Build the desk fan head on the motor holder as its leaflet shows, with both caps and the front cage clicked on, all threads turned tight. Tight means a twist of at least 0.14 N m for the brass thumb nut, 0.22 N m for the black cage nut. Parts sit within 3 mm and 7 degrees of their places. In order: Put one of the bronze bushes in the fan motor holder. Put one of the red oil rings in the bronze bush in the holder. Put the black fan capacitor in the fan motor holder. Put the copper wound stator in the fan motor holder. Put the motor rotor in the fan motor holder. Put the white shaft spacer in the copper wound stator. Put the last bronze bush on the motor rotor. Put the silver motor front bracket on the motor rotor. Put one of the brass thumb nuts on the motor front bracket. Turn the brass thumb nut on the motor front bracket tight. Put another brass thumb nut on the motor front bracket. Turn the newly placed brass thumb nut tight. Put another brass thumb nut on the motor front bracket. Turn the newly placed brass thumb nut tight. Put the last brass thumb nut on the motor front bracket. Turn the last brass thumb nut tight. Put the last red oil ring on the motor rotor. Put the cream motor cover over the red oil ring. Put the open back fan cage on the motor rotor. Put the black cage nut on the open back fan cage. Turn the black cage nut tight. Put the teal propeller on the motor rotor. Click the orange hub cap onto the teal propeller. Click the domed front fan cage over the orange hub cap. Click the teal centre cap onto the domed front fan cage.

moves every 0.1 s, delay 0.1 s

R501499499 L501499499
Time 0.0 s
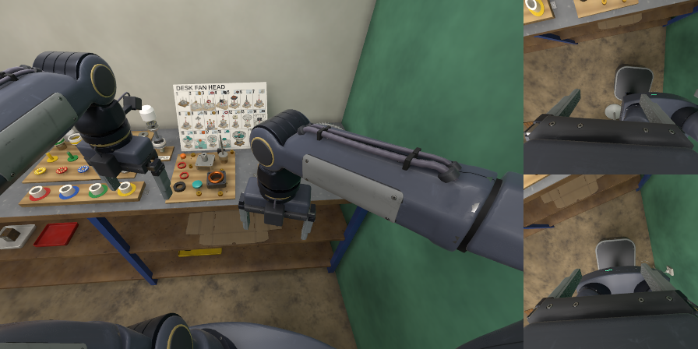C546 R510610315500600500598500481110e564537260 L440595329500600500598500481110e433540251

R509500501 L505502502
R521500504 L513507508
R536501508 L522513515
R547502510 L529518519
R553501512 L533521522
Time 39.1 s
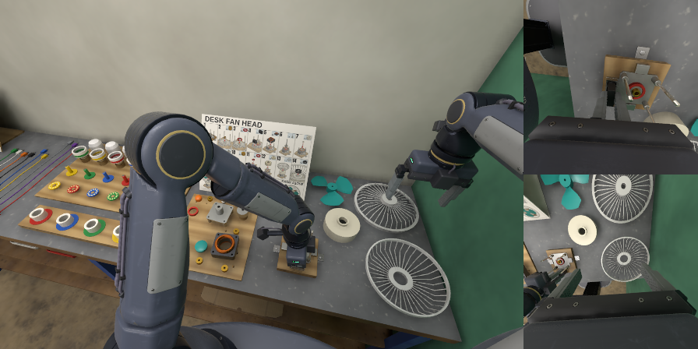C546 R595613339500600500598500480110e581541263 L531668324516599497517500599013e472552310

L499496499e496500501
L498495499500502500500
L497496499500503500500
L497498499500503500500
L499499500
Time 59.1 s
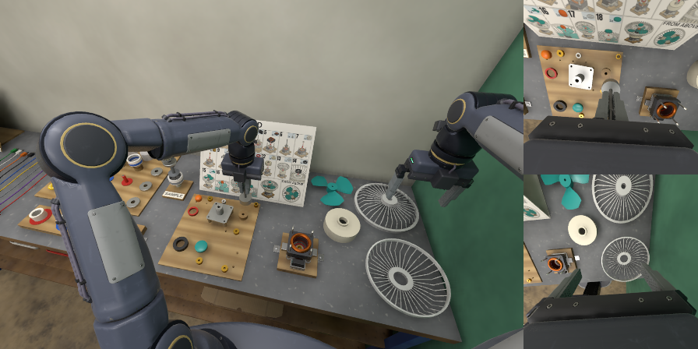C546 R595613339500600500598500480110e582541262 L491638367500600500598500480008e439555313

L542487468
L546495465
L545498466
L545500465
L545502465
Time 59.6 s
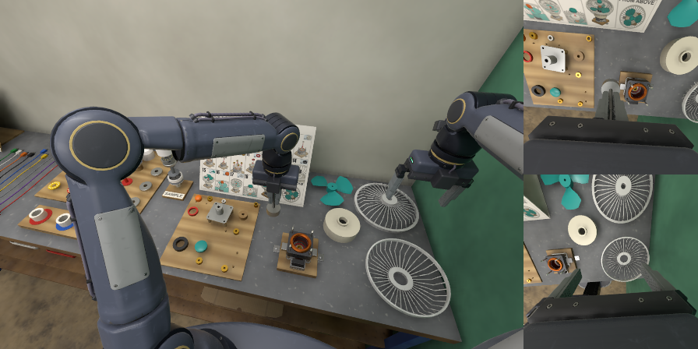C546 R595613339500600500598500480110e581541262 L514633350499600500598501480008e448551311

L542510468
L536520472e526508511
L522527482
L510528492
L502521497
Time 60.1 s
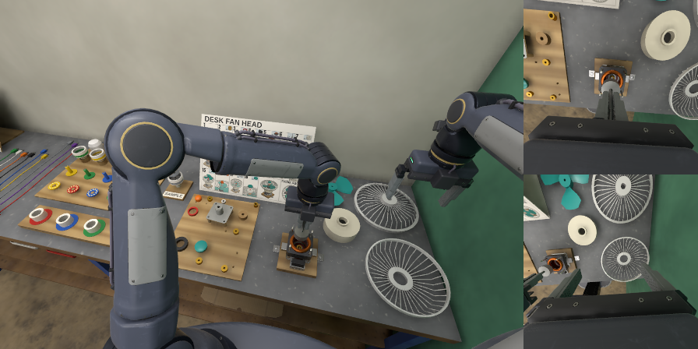C546 R595613339500600500598500480110e581541263 L532643337499600500598500480008e462554315

L500512498
L499504499
hold
hold
L499507500
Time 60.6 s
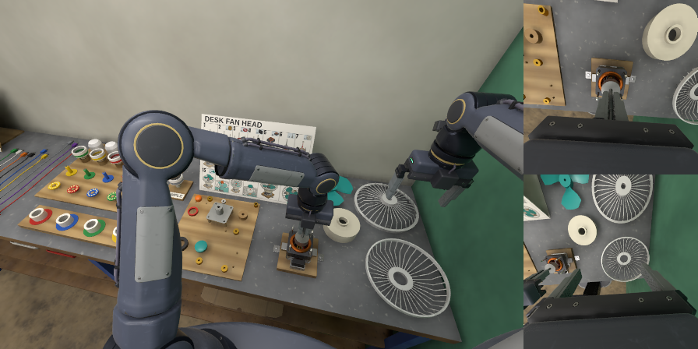C546 R595613339500600500598500480110e581541262 L532648337500600500598500480008e464556317

L499514500
L499515500
L499511499
L499508499
L499505499
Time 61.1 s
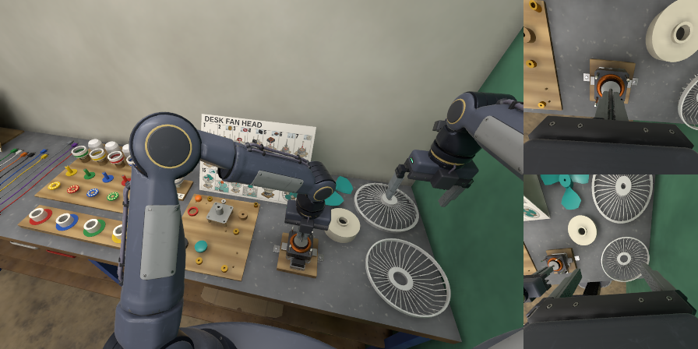C546 R595613339500600500598500480110e581541262 L532655337500600500598500480008e466558319

L499503499
hold
hold
hold
L499502499
L499506499
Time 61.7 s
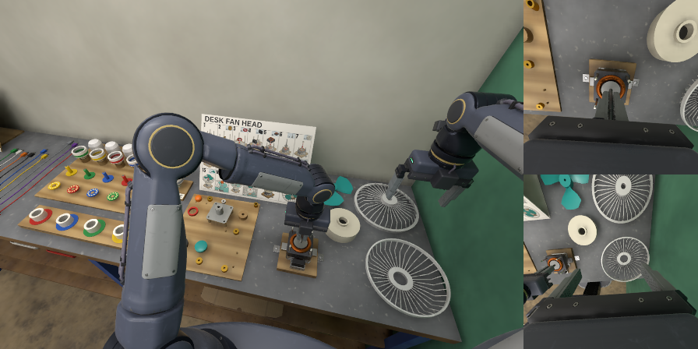C546 R595613339500600500598500480110e581541262 L532656337500600500598500480008e466558319

L499505499
hold
hold
L500500500500500500521
hold
hold
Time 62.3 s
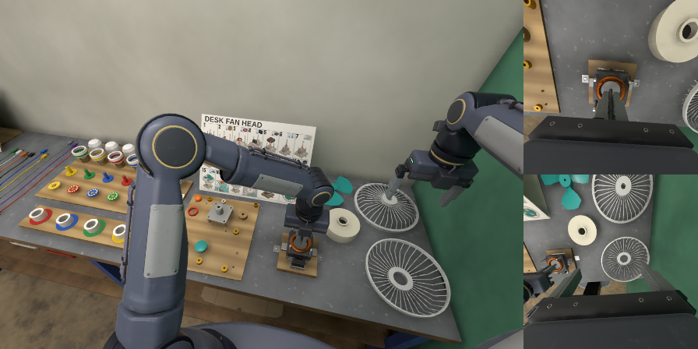C546 R595613339500600500598500480110e581541263 L532658337500600500598500480008e467559320

L499500499
hold
hold
hold
hold
L499486499
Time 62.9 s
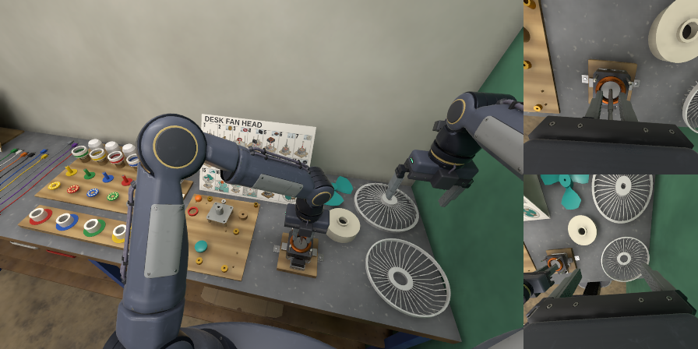C546 R595613339500600500598500480110e581541263 L532658337500600500598500480029e467559320

L499472499
L500462499
L499459500
L498460500e489491491
L496466501e489495494
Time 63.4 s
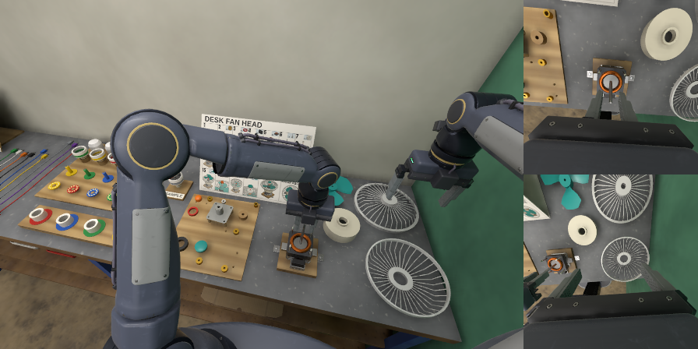C546 R595613339500600500598500480110e581541263 L532642337500600500598500480029e463554315

L485474510498500500500e486497497
L473482519496500501500
L463488527495500501500
L459493530495500501500
L457495531494500501500
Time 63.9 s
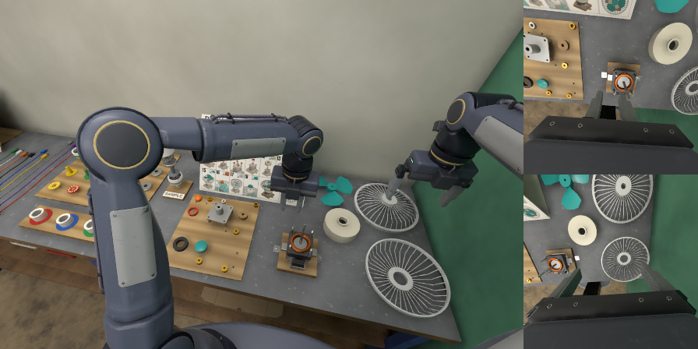C546 R595613339500600500598500480110e581541263 L520631346499600494598500480029e455553313

L457497531494500501500
L458498531495500501500
L457499531495500502500
L457501531495500502500
L456504532495500502500e489517516
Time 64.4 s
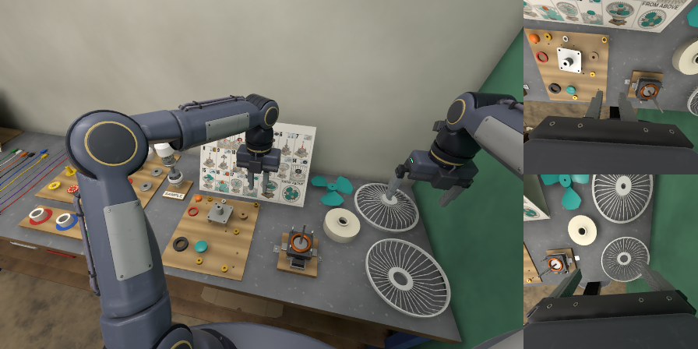C546 R595613339500600500598500480110e581541262 L497630363497599484598500480029e446556317

L458508531495500501500
L459514530495500501500
L463521527495500502500
L466528525495500502500
L470536521495500502500
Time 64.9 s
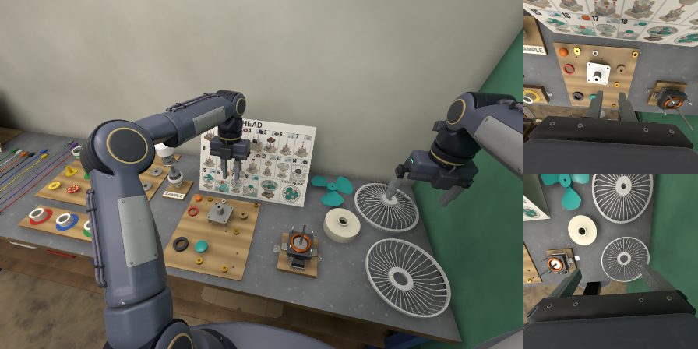C546 R595613339500600500598500480110e581541262 L476638379495596474598500480029e442566325

L475542516495500501500
L483547511495500501500
L488549507495500501500
L494544503496500502500
L497536500498500501500
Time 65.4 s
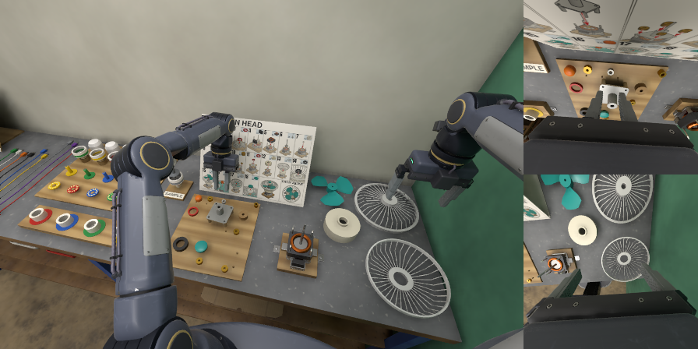C546 R595613339500600500598500480110e582541262 L466662386493593464598499480029e442582336

L499522499e499516507
L499512499500500500500
hold
hold
L500499499
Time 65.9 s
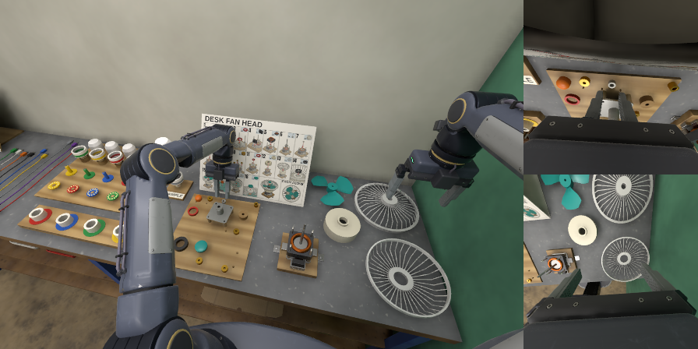C546 R595613339500600500598500480110e582541262 L465670386493592462598500480029e442590339

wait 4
L501499499
hold
hold
hold
L500509499
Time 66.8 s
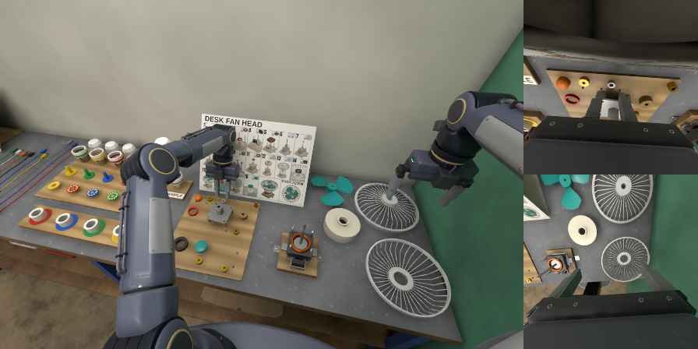C546 R595613339500600500598500480110e581541262 L466670386493592463598500480029e442589339

L500518499
L500519499
L500513499
L500506499
hold
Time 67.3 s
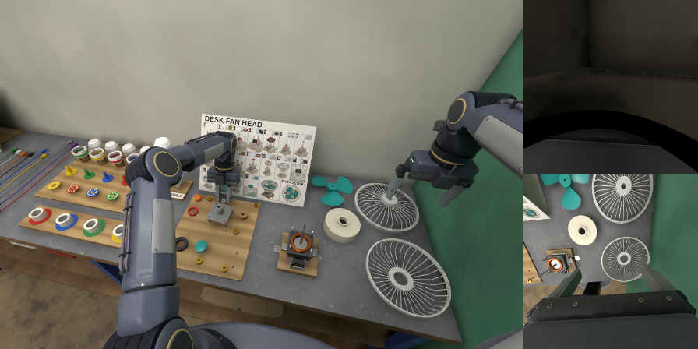C546 R595613339500600500598500480110e581541262 L466678386493592463598500480029e443593341

hold
L500499499500500500472
hold
hold
hold
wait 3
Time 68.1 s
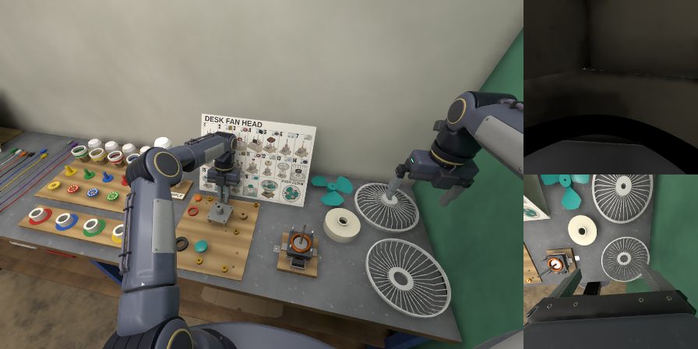C546 R595613339500600500598500480110e581541262 L466678386493592463598500480014e443593341

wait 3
L500486499
L500471499
L500457498
L502450497
L506446495
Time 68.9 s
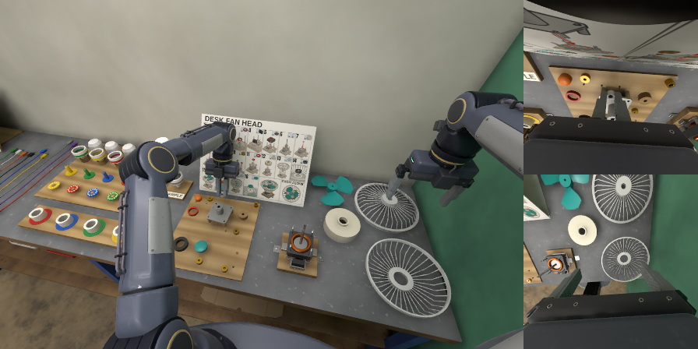C546 R595613339500600500598500480110e582541262 L466665386493593463598500480014e443588339

L510446492
L515448487e504478489
L521450482e505478488
L527459477e507479488
L534465473
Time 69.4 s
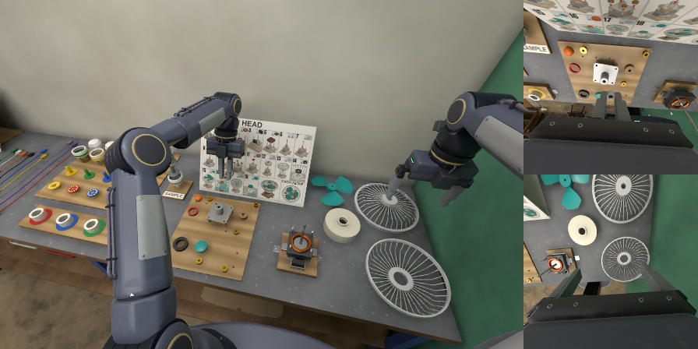C546 R595613339500600500598500480110e582541262 L474638380493593463598500480014e445574332

L538473469
L541481468
L543488466
L543494466
L544498465
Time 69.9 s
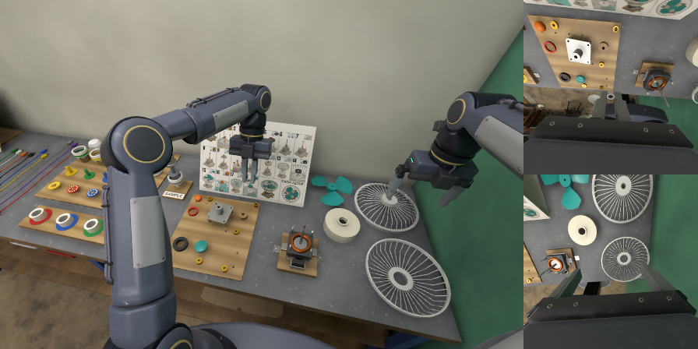C546 R595613339500600500598500480110e581541262 L495627364492592463598500480014e450564325

L544500465
L545501465e517498498
L543502466e518500500
L544505465
L541507467
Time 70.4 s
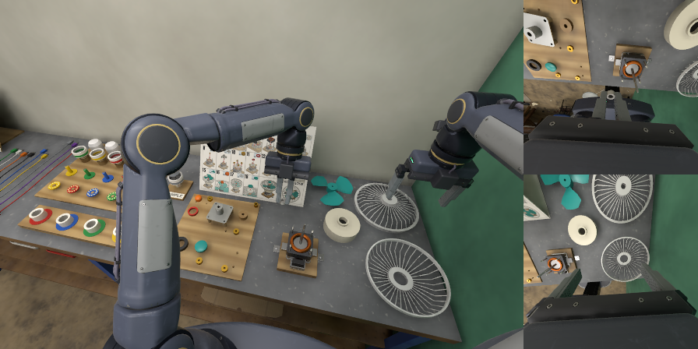C546 R595613339500600500598500480110e581541262 L519628346492592463598500480014e459561323

L533512473
L522516482
L510515491
L502510497
L499505499
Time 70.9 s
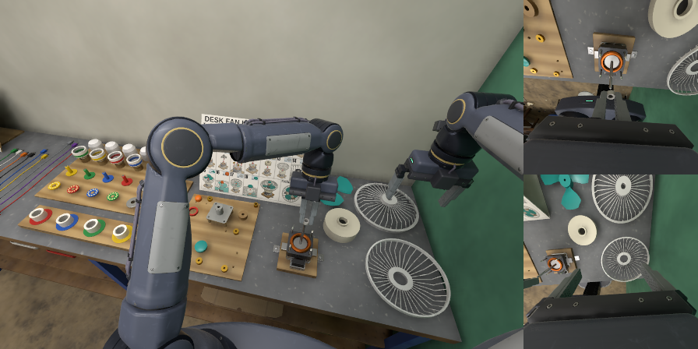C546 R595613339500600500598500480110e581541262 L532635336492592462598500480014e468563323

hold
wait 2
L498499500
L498501500
L499507500
L499514499
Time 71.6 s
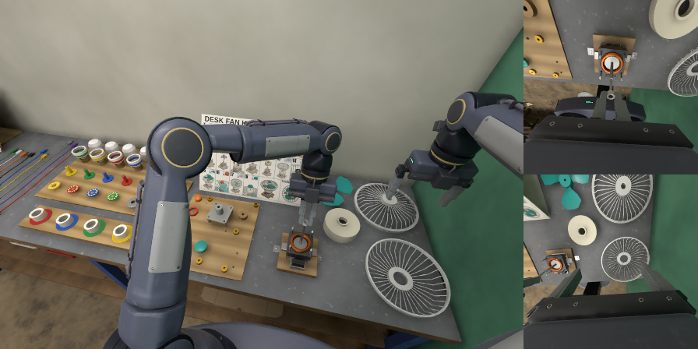C546 R595613339500600500598500480110e581541262 L532636336493592463598500480014e468563324

L499517499
L499517499
L499514499
L499510499
L499507500
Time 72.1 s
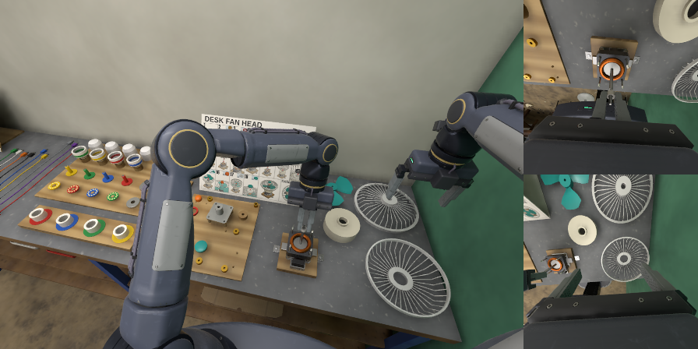C546 R595613339500600500598500480110e581541262 L532644336492592462598500480014e469565326

L499505500
L499503499
hold
hold
hold
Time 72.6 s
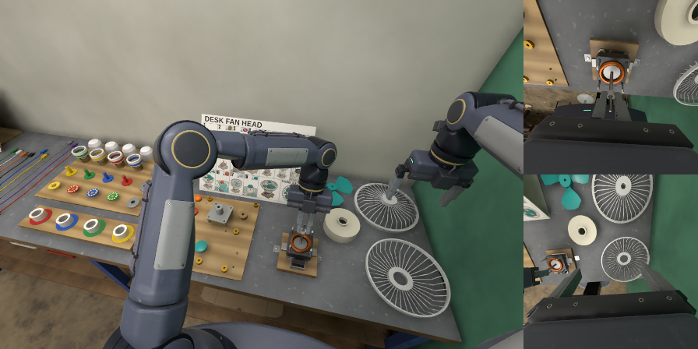C546 R595613339500600500598500480110e581541262 L532647336492592463598500480014e469566326

L499508499
L500517499e502510507
L499522499
L499521500
L499521500
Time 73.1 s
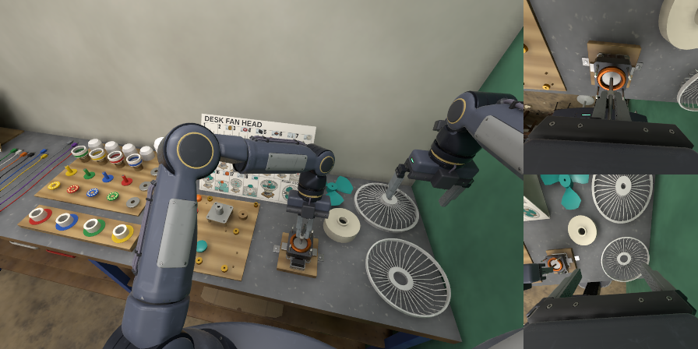C546 R595613339500600500598500480110e581541262 L532654336492592462598500480014e470569328

L500521499
L500517499
L499510499
L499505499
hold
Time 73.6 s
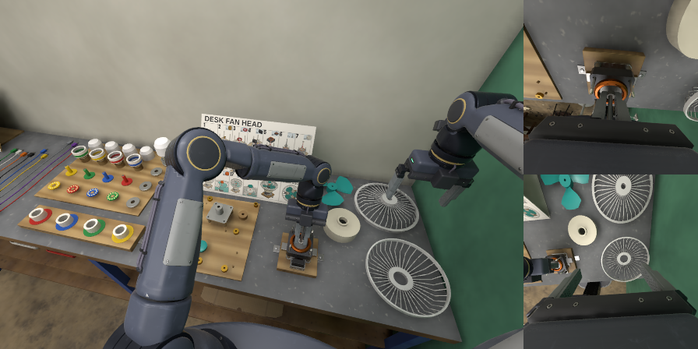C546 R595613339500600500598500480110e581541262 L532662336492592462598500480014e472573331

hold
hold
L499499499500500500510
L499499499500500500506
hold
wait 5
